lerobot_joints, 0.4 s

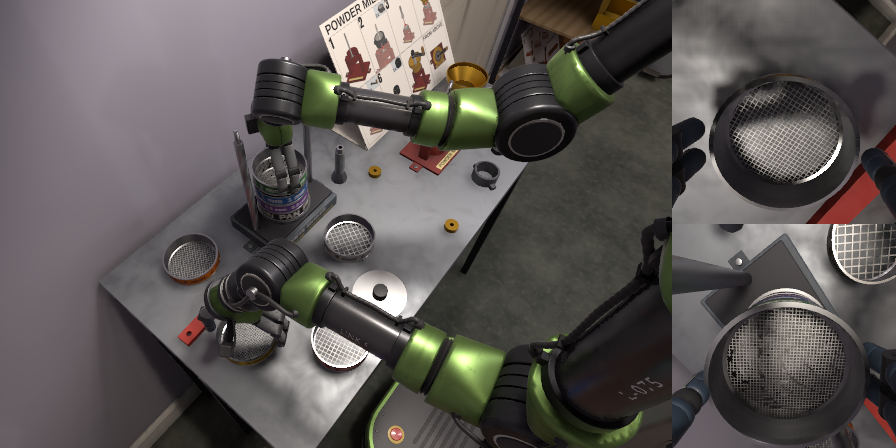R joints -34 26 71 -36 -80 -115, 595 50 155, 0 0 -100, -86 50 0, 97, tips 0 -56 146, 12 58 147, -12 58 146. L joints 7 -9 97 -20 -52 -149, 457 297 41, 0 0 -100, 86 52 0, 109, tips 0 64 145, 12 -62 147, -12 -63 147. Torso joints 800. Base. Camera 170 432 785, 34 -45 -82, -78 -62 2
{"right_j1.pos": -34.1, "right_j2.pos": 26.2, "right_j3.pos": 71.3, "right_j4.pos": -36.1, "right_j5.pos": -79.6, "right_j6.pos": -114.7, "right_grip.pos": 77, "right_thumb_x.pos": 0.0, "right_thumb_y.pos": -56.0, "right_thumb_z.pos": 145.6, "right_index_x.pos": 11.5, "right_index_y.pos": 58.3, "right_index_z.pos": 146.9, "right_middle_x.pos": -11.5, "right_middle_y.pos": 58.1, "right_middle_z.pos": 146.4, "left_j1.pos": 7.0, "left_j2.pos": -9.3, "left_j3.pos": 97.2, "left_j4.pos": -19.6, "left_j5.pos": -52.2, "left_j6.pos": -148.7, "left_grip.pos": 87, "left_thumb_x.pos": 0.0, "left_thumb_y.pos": 64.0, "left_thumb_z.pos": 145.2, "left_index_x.pos": 11.5, "left_index_y.pos": -62.5, "left_index_z.pos": 146.6, "left_middle_x.pos": -11.5, "left_middle_y.pos": -62.7, "left_middle_z.pos": 146.5, "t1.pos": 799.9, "forward.pos": 0.0, "left.pos": 0.0, "turn_left.pos": 0.0}

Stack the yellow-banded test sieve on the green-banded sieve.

{"right_j1.pos": -34.2, "right_j2.pos": 26.3, "right_j3.pos": 70.0, "right_j4.pos": -36.3, "right_j5.pos": -78.6, "right_j6.pos": -114.0, "right_grip.pos": 66, "right_thumb_x.pos": 0.0, "right_thumb_y.pos": -35.3, "right_thumb_z.pos": 145.5, "right_index_x.pos": 11.5, "right_index_y.pos": 40.2, "right_index_z.pos": 148.0, "right_middle_x.pos": -11.5, "right_middle_y.pos": 38.1, "right_middle_z.pos": 147.4, "left_j1.pos": 7.0, "left_j2.pos": -9.0, "left_j3.pos": 94.7, "left_j4.pos": -20.2, "left_j5.pos": -50.0, "left_j6.pos": -147.7, "left_grip.pos": 68, "left_thumb_x.pos": 0.0, "left_thumb_y.pos": 59.8, "left_thumb_z.pos": 146.2, "left_index_x.pos": 11.5, "left_index_y.pos": -58.1, "left_index_z.pos": 146.5, "left_middle_x.pos": -11.5, "left_middle_y.pos": -53.2, "left_middle_z.pos": 146.4, "t1.pos": 799.9, "forward.pos": 0.1, "left.pos": 0.1, "turn_left.pos": 0.0}
